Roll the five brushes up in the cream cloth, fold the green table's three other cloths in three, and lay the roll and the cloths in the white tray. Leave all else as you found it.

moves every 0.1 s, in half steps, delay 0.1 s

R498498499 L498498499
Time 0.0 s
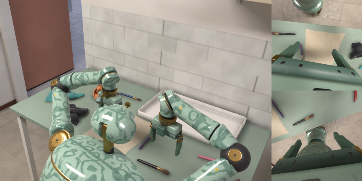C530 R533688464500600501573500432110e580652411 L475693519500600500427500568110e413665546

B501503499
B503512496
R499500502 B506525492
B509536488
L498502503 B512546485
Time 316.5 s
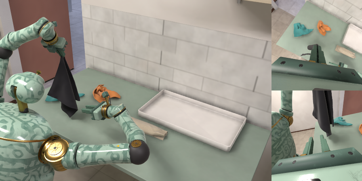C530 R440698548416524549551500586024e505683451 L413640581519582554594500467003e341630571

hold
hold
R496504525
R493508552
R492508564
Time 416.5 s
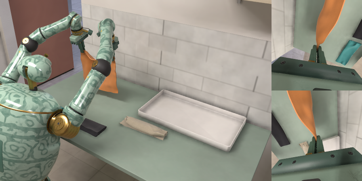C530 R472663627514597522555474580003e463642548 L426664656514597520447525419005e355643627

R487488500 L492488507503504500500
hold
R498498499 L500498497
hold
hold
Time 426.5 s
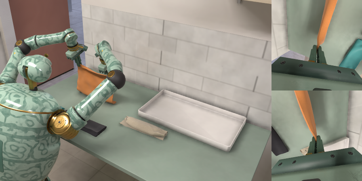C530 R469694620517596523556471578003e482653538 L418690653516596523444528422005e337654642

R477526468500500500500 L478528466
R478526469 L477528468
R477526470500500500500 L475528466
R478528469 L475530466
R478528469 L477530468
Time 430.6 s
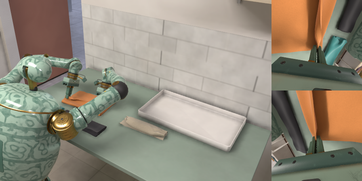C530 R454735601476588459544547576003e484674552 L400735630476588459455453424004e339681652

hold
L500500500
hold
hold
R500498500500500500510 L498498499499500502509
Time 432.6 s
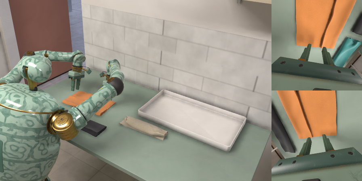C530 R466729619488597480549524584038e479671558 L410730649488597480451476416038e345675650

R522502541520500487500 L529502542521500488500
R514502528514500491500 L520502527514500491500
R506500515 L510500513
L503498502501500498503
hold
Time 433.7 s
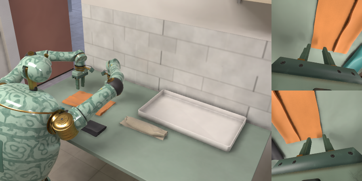C530 R470732628496600493551508586038e478673559 L417732658496600494450492414041e347675649

R503536502 L498538506501498498500
R500530500500502500500 L498530503
R500518500 L497518500
R500510500 L498508499500500500500
hold
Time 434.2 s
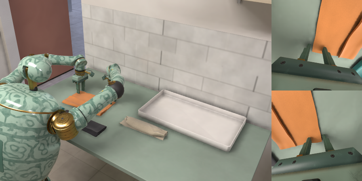C530 R471740629496600493552508585038e479677560 L417740659496600494451493413041e346680651

R498500499 L501500498
hold
L498500499
hold
hold
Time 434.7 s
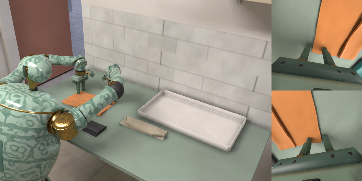C530 R471740629496600493552508585038e479678560 L417740659496600494451493413041e347680651

L500500500
R500502497 L498502499
R498504499 L498504499
R498504499 L498504499
R498506499500500500503 L501506498
hold
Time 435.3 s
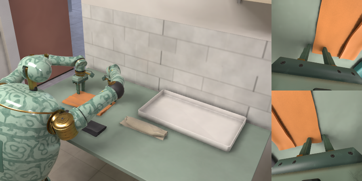C530 R471740628496600494552507585038e479678560 L417741659496600494451493413041e346681651

R500504500
R500504500500500500494 L500504497499500502494
R498504499
R498504496499500502494 L496504495
R496504495 L496504495500500500494
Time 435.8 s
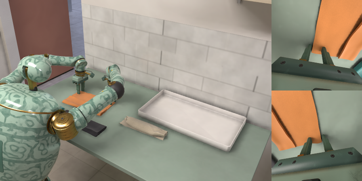C530 R471740628497600494553507585035e479678559 L417741659496600494451493413035e347681651

R498504493500500500494 L496504492
R496504492 L498504493500500500494
R496502495500500500494 L496504495
R496504495 L496504495500500500494
R496504495500500500494 L496504495
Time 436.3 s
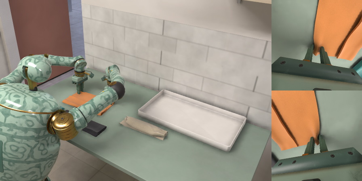C530 R470740627496600494552507585016e480678558 L416741657496600494451493413022e346681651

R496504495 L496504495500500500495
R496504495500500500497 L498504493
R498504493 L498504493500502500496
R498504493500500500497 L496504495
R496504495 L496504495500500500497
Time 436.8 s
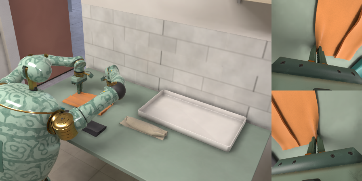C530 R469740626496600494552507585006e481677557 L415741656496600494451493413006e345681651

R496504495 L496504495
hold
hold
R500504497500500500504
L498504499500500500504
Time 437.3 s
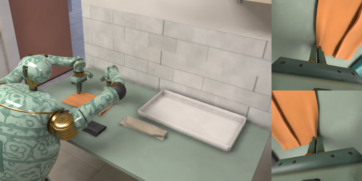C530 R469740625496600494552507585004e482677557 L415741655496600494451493413004e344681651

hold
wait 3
R498496499501498498500 L497496498503500500500
R498486496502498497500 L498484496504500498500
R496476495505498496500 L498472493508502496500
R494468491508498496500 L496464489509502494500
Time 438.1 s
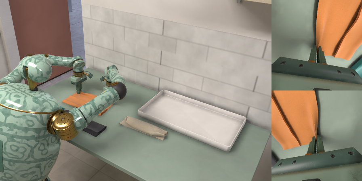C530 R469739625497600495552505585005e482676556 L415739655497600495451495413005e343680651

R492464487509498494500 L492464487509500494500
R489468484508498493500 L489466484508500496500
R487472480506500495500 L487470478508500496500
R486476475507500498500 L485474474508500496500
R484480471508500496500 L484480471508500496500
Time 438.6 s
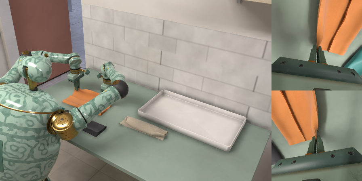C530 R466731621502600503551496586004e485671550 L412731651502600504450504413005e338674651

R483488470509500494500 L483486470508500496500
R482492471509500494500 L481492468508500496500
R482496471508500496500 L481496468509500494500
R483500470509500494500 L481498468510500493500
R483502470510500493500 L481502468510500493500
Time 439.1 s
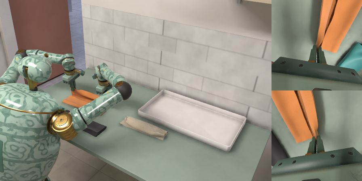C530 R462728614507599511550487585004e489668541 L408727643506599512451514414005e332672651

R482508471510500493500 L483510470512500494500
R484514475512500494500 L486516472512500494500
R485518474512500494500 L485520474511500496500
R485518474510500493500 L483520472509500494500
R485520474509500494500 L485522474509500494500
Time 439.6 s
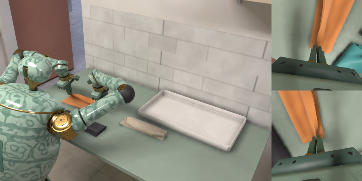C530 R458731606513597522549475583004e492669535 L403731636512597522452525416005e329673651

R487520478509500494500 L485522476509500494500
R490516483506500495500 L490518480508500496500
R492510487504500498500 L492512487505502496500
R496506492 L495506494
hold
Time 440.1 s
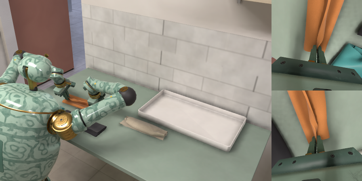C530 R455736601517594528548467581004e494671533 L400736630517594529453534419005e329674652

hold
R498498499501500498500
hold
R500498500
R500498500500500500510 L500498500500500500510
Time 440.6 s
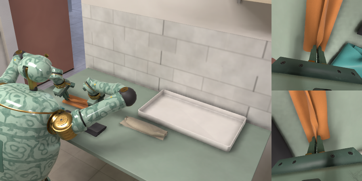C530 R454736601517594529548466581004e494671533 L400736630517594529453533419005e329675652

R500498500500500500503 L500498500502500501503
R500498500500498500495
L500498497501498498497
R498500499500500500504 L498498499500500500507
R498498499
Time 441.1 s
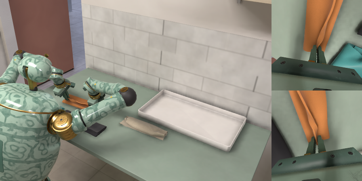C530 R455736601517594529547467582009e494671533 L400736630517594530453534418004e329674652

R498496499500500500508 L500496500500500500514
R500494500
R500494497499500502503 L500494497497500500503
R498494493496500502500 L498494493496500502500
R493492490495500504500 L493492490495500504500
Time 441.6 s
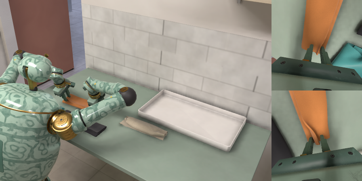C530 R454735601516595528548467582024e494671532 L400735630516594529453533418025e329674652

R489490484491500506500e496488499 L489490484491500506500
R488488479488500506504 L488488479487500508504
R484486475483500510500 L485488474483500510500
R483484472478500513503 L484484471479500512503
R487476478482500511500 L487478478480500510500
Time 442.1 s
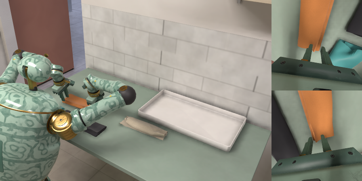C530 R452733596511598518549479584028e493668532 L397733625511598519451522416029e329673652

R492468487487500508500 L492468487487500508500
R496456495491500506500 L496456495491500506500
R500448500495500504503 L500446497495500504504
R502454501 L500452500
R500468500 L502466501499500502500
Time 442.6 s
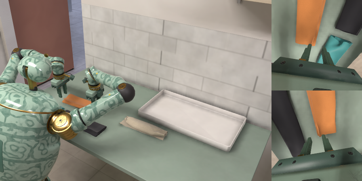C530 R450723593504600507550492586034e492664531 L395723622504600507450508414036e328669650

R500484500 L502484501
hold
hold
L498498499
hold
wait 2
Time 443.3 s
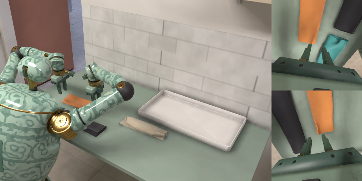C530 R450719594504600507550492586034e491662531 L395719622503600507450507414036e328667650

R500500500
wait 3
R495508506501500498503 L506508502502500497500
R495518514504500498504 L512520507505500496504
R492528521508500496500 L520530510508500496500
R490534523509500494504 L526536512509500494503
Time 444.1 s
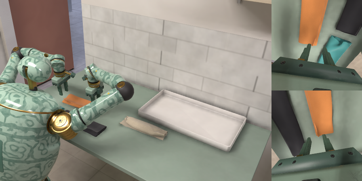C530 R450722596505600509550490586038e491663533 L397722624505599509450510414040e328668650

R490538523509500494500 L526540512510502493500
R492540521509500494500 L522540511510502493500
R493538512 L514538505
R496536505504500498500e499512512 L506536502
R499532502 L500534500501500498500
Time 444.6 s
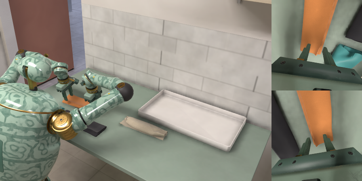C530 R448732601509598515550482585042e490668538 L403732626509598516450518415043e333673651

R498526499 L498528499
R498518499 L498518499
R498512499 L500510500
hold
hold
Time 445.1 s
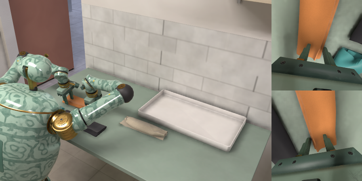C530 R447738601510598516550481585043e491671540 L403738626510598516450519415043e334677652

L500500497
hold
R500500500
L500500500
R500502500 L500502500
hold
R500504500 L498502499
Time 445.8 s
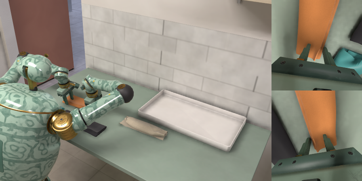C530 R447739602510598516550481585042e491671540 L403739626510598516450519415043e334677652

L500504500
R498502499
R498502499
R500502500500500500496 L499502502500500500496
R502502501 L500502503
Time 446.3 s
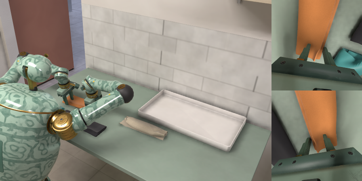C530 R447739602510598516550481585043e491671540 L403739626510598516450519415042e334677652

R503502502499500502494 L500502503500500500494
R503502502 L502502504
R502502504500500500494 L504500505500500500494
R502502504 L504502505
R502502504498500499494 L502502504500500500494
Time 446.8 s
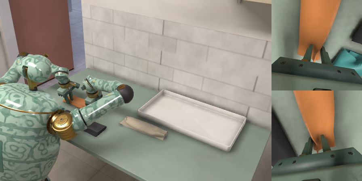C530 R448739602509598516550481585028e491672540 L404739627510598516450519415027e334678652

R504502505 L501502506
R504502505500500500494 L501502506500500500494
L504502505
R503502502500500500494 L502502504500498500494
R504502505 L501502506
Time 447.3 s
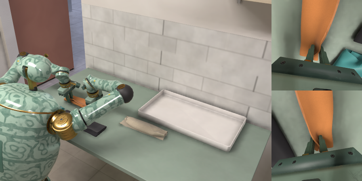C530 R449739604510598516550481585012e491672541 L405739628510598516450519416015e334678652

R504502505500500500497 L501502506500500500495
R504502505 L502504507
R504502505500500500497 L502502507499500502495
hold
R502502504 L502502504
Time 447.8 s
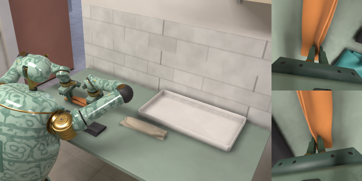C530 R449739605509598516550481585008e491672541 L405739630510598516450519415013e334677652

R503502502
R503502502498500499497
R502502501498500499504
hold
hold
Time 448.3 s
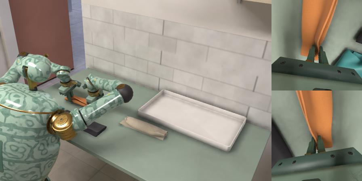C530 R450739605510598516550482585007e490672542 L406739630510598516450519415013e334677652

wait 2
R500494500503500500500 L500496503503500500500
R502484501504500498500 L502486504504500498500
R504474505505502496500 L504474505507502498500
R502466507507502498500 L504466508507502498504
R504462508508502496500 L506464509508502496500
R508464509509502494500 L508464513508502496500
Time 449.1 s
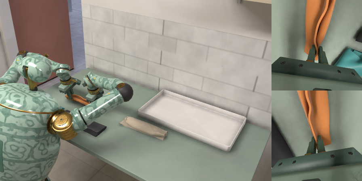C530 R450734606511597519550478583007e490669540 L406734631512597520450523417011e334674652

R510466513509504494500 L512466517509504494500
R512468514509504494500 L514468518509504494500
R512470514506502495500 L514470521509502494500
R511472516506502495500 L516472522508502496500
R512472517506504495500 L516472522508502496500
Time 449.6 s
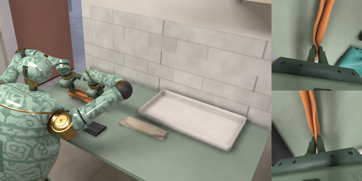C530 R453725610516595526551469580007e489665538 L410725636517595526449531420011e333669650

R514472515506504495500 L514472521508504496500
R512472517508502496500 L514470521506504495500
R514472518508502496500 L516470522506502495500
R516472519506504495500 L518472523506502495504
R514474518505504496500 L516474522505502496500
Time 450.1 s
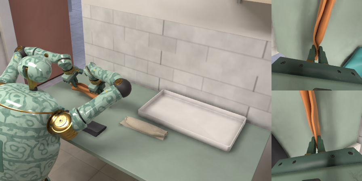C530 R457717615521593532552462577007e487661538 L415717643521592532448538423011e334665648

R514474518505502496500 L515474524505502496500
R514474518505502496500 L516474522505502496500
R512480514 L512480517505502496500
R507486510502502497500 L509486512
R504492505
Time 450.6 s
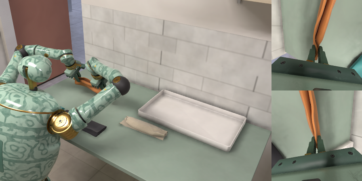C530 R460711620523591534553459574007e486660539 L419711648524591534448542426011e335664648

hold
L498498499
hold
hold
hold
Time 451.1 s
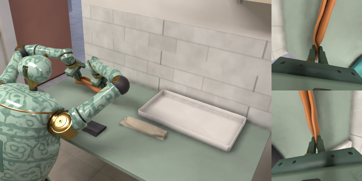C530 R461710621525591534553458574007e486659539 L419710649524591535448543426011e335663648

hold
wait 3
B500498500
B500493500
B500487500
B500480500
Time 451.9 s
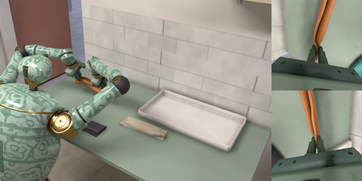C530 R462710620525591534553458574007e487659539 L420710648525591535448542426011e336664647

B500473500
B500467500
B500462500
B500456500
B500452500
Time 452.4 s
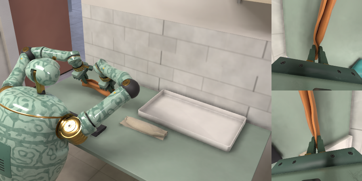C530 R475710611525591534553458574007e500659529 L433710639525591535448542426011e349664638

B500446500
B500442500
B500438500
B500436500
B500432500
